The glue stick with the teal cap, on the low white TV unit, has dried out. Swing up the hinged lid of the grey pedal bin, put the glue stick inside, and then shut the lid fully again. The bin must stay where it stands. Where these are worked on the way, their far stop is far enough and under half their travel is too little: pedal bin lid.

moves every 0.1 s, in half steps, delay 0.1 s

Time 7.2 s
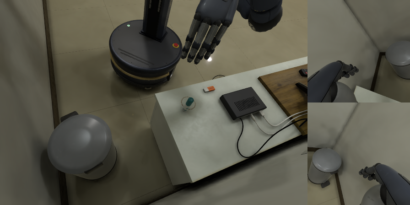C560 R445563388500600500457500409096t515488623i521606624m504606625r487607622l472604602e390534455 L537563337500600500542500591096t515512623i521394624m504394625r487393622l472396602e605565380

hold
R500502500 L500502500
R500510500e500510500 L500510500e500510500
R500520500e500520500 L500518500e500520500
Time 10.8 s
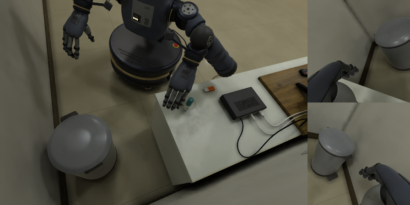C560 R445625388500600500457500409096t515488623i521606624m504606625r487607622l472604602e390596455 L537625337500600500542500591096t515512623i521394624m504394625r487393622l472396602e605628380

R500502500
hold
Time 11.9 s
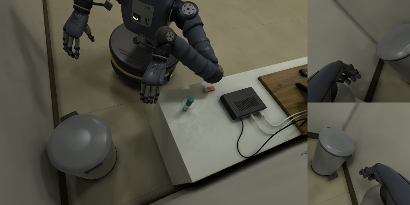C560 R445625388500600500458500409096t515488623i521606624m504606625r487607622l472604602e390596455 L509635340504595468534529589053t515487624i521419625m504418625r488418622l472418609e584636372

L406538511466494503500t501487498i500506499m500504499r500505500l500502500
L408540510466494503500t500498500i500504500m500504500r500503500l500501500
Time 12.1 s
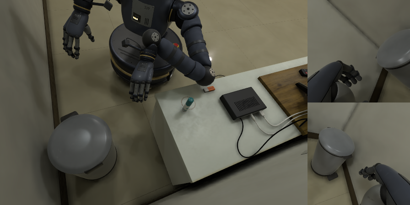C560 R445625388500600500458500409096t515488623i521606624m504606625r487607622l472604602e390596455 L501638340505591459533538587046t515483624i521423626m504422625r488423622l472423609e579638371

L408542508466496505500t500497500m500505500e426526500
L408542508466498507500t500501500i500501500m500500501
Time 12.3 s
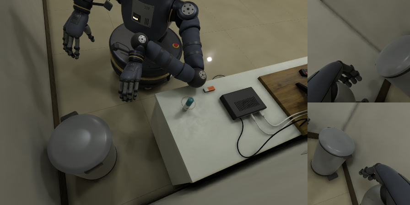C560 R445625388500600500458500409096t515488623i521606624m504606625r487607622l472604602e390596455 L491642341505585448530549582039t516478624i521425625m504423625r488424622l472422609e570642371

L410542506466500507500t501485497i500507498m500503499
L406552509468502509500t500498500i500502500m500501500
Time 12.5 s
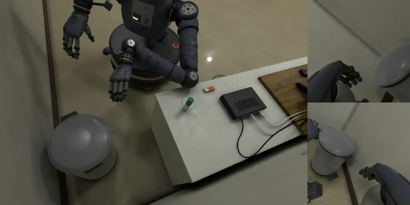C560 R445625388500600500458500409096t515488623i521606624m504606625r487607622l472604602e390596455 L480646342504576436528561574038t516479624i521426625m504424626r488426622l472424609e562644372

R502502496 L502504494500500500500t500491498i500506499m500505499
R502500496 Lt501486497i500508499m500506499
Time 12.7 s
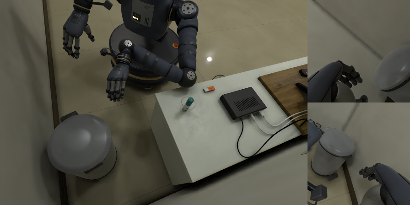C560 R444625388500600500457500409096t515488623i521606624m504606625r487607622l472604602e390596455 L480645342503576436528561574029t516472623i521430625m504426625r488426622l472424609e562644371

Lt501481494i500510497m500507498
L502506498t501486496i500507499
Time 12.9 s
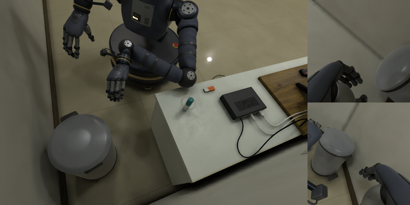C560 R445625388500600500457500409096t515488623i521606624m504606625r487607622l472604602e390596455 L480645341503576435528562574017t516465621i521435624m504430624r488426622l472424609e562644371

hold
L500504498t500499500e498494498
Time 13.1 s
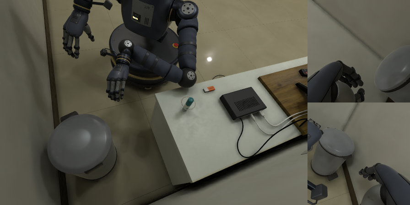C560 R445625388500600500457500409096t515488623i521606624m504606625r487607622l472604602e390596455 L480645341503576435528562574004t517456618i521439623m504433623r488426622l472424609e562644371

Le502484494
R500500500
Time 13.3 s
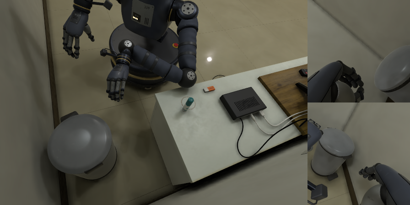C560 R445625388500600500458500409096t515488623i521606624m504606625r487607622l472604602e390596455 L480646341503577436528561574003t517455618i521440623m504434623r488426622l472424609e562643371

Le504484494
R500500500
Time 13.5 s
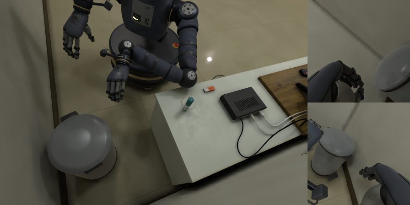C560 R445625388500600500458500409096t515488623i521606624m504606625r487607622l472604602e390596455 L480646341503577436528561574003t517455618i521440623m504434623r488426622l472424609e562641370

hold
hold
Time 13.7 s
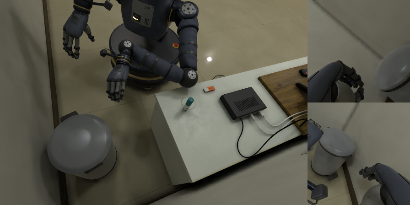C560 R445625388500600500457500409096t515488623i521606624m504606625r487607622l472604602e390596455 L480646341503577436528561574003t517455618i521440623m504434623r488426622l472424609e562641370

L500500498
L500500500t498524506i500487502m500493502
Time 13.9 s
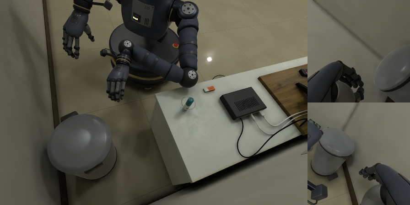C560 R445625388500600500458500409096t515488623i521606624m504606625r487607622l472604602e390596455 L480646341503577436528561574003t517455618i521440623m504434623r488426622l472424609e562641370

hold
hold
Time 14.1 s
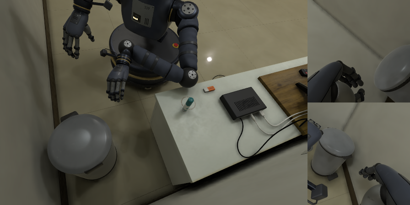C560 R445625388500600500458500409096t515488623i521606624m504606625r487607622l472604602e390596455 L480646341503577436528561574026t515471623i521431625m504429625r488426622l472424609e562641370

hold
hold
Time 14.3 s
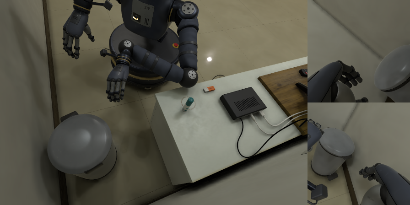C560 R445625388500600500458500409096t515488623i521606624m504606625r487607622l472604602e390596455 L480646341503577436528561574035t515478624i521427625m504427625r488426622l472424609e562641370

Le500486496
Le504462488
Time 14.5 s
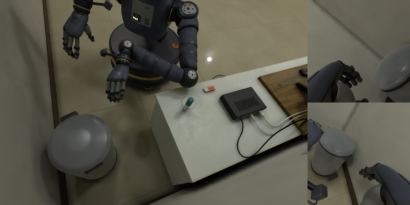C560 R445625388500600500458500409096t515488623i521606624m504606625r487607622l472604602e390596455 L480646341503577436528561574037t515479624i521427625m504427625r488426622l472424609e562640370

Le506442484
Le504440486
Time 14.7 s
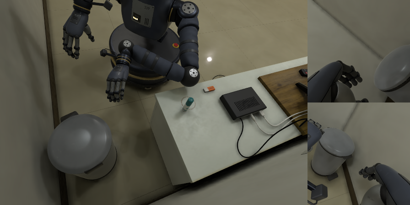C560 R445625388500600500458500409096t515488623i521606624m504606625r487607622l472604602e390596455 L480646341504576436528561574037t515479624i521427625m504427625r488426622l472424609e562637369

Le502438488
Le498444492
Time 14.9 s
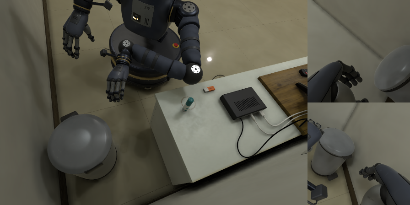C560 R445625388500600500458500409096t515488623i521606624m504606625r487607622l472604602e390596455 L480646341503576436528561574037t515479624i521427625m504427625r488426622l472424609e563627367

Le496460496
hold
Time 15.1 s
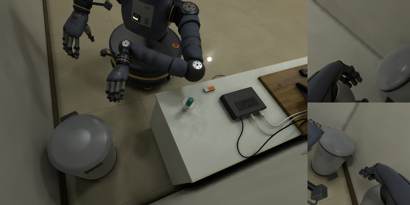C560 R445625388500600500458500409096t515488623i521606624m504606625r487607622l472604602e390596455 L480645341503576436527561574037t515479624i521427625m504427625r488426622l472424609e563622366

hold
hold
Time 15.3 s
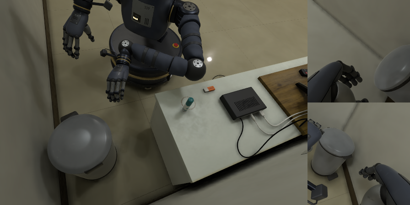C560 R445625388500600500458500409096t515488623i521606624m504606625r487607622l472604602e390596455 L480646341504577436527561574037t515479624i521427625m504427625r488426622l472424609e563622366

hold
L476514503492500502500
L450528507482502506500
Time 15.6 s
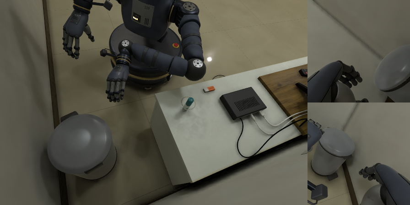C560 R445625388500600500458500409096t515488623i521606624m504606625r487607622l472604602e390596455 L480646341503576435527562574037t515479624i521427625m504427625r488426622l472424609e561623366

L430540508476502507500e426528508
L422544508470502507500
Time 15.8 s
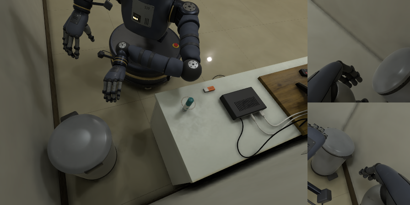C560 R445625388500600500458500409096t515488623i521606624m504606625r487607622l472604602e390596455 L475648341502572431527566570037t515479624i521427625m504427625r488426622l472424609e557624366

L418544506468504509500
L418544502468506511500
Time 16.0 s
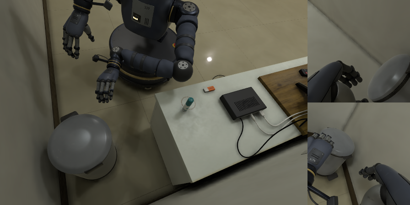C560 R445625388500600500457500409096t515488623i521606624m504606625r487607622l472604602e390596455 L464654342499562421525576560037t515479624i521427625m504427625r488426622l472424609e544630369

L422542500468506511500e423536530
L426542498468506511500e429534534
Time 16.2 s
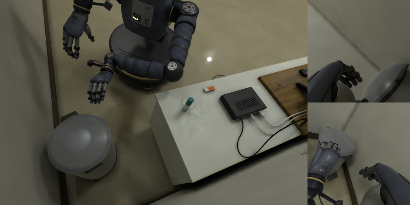C560 R445625388500600500458500409096t515488623i521606624m504606625r487607622l472604602e390596455 L454658342495551414522584549037t515479624i521427625m504427625r488426622l472424609e535635372

L432538496470508513500e437536536
L436538496470510513500
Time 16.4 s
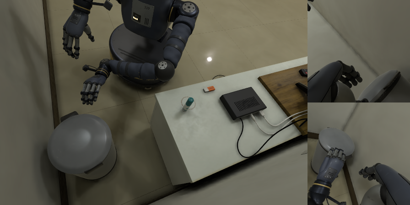C560 R445625388500600500458500409096t515488623i521606624m504606625r487607622l472604602e390596455 L448661341492543410520589541037t515479624i521427625m504427625r488426622l472424609e531637375

L442534494470512513500
L448532493472514513500e459554549
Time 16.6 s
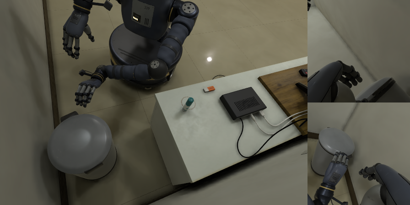C560 R445625388500600500458500409096t515488623i521606624m504606625r487607622l472604602e390596455 L441665341487532406517594529037t515479624i521427625m504427625r488426622l472424609e524641379

L456528489472514511500e467558553
L464524487474514511500e466552555
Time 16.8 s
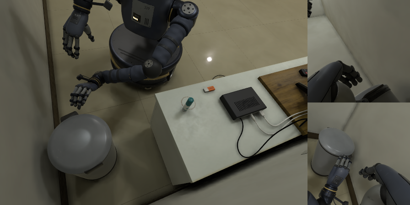C560 R445625388500600500458500409096t515488623i521606624m504606625r487607622l472604602e390596455 L434668340481520404513598518037t515479624i521427625m504427625r488426622l472424609e519647385

L474516487478512509500e471540549
L484512488480510507500e473532545
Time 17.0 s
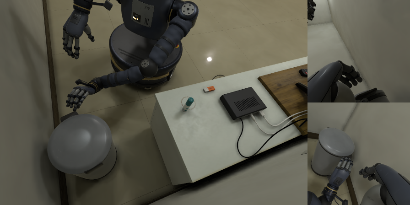C560 R445625388500600500458500409096t515488623i521606624m504606625r487607622l472604602e390596455 L430670339475509404510599507037t515479624i521427625m504427625r488426622l472424609e515653391

L490508490484510506500e477522539
L494504492490508504500e483514530
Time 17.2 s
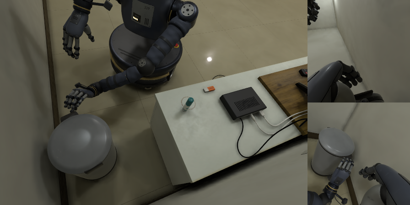C560 R445625388500600500457500409096t515488623i521606624m504606625r487607622l472604602e390596455 L427672337470499405506600497037t515479624i521427625m504427625r488426622l472424609e511657398

L498502496494504502500
hold
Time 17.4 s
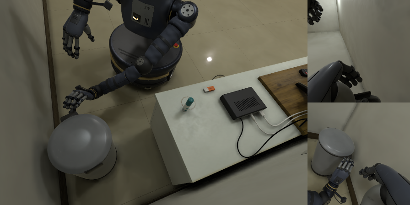C560 R445625388500600500458500409096t515488623i521606624m504606625r487607622l472604602e390596455 L427672336467496406505600494037t515479624i521427625m504427625r488426622l472424609e510658401

hold
L502498498
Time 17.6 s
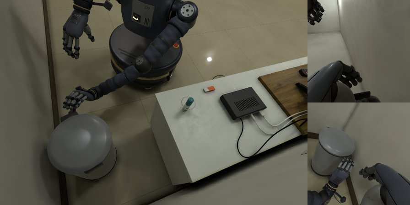C560 R445625388500600500458500409096t515488623i521606624m504606625r487607622l472604602e390596455 L427672337467495406505600493037t515479624i521427625m504427625r488426622l472424609e509658401

hold
L502498496
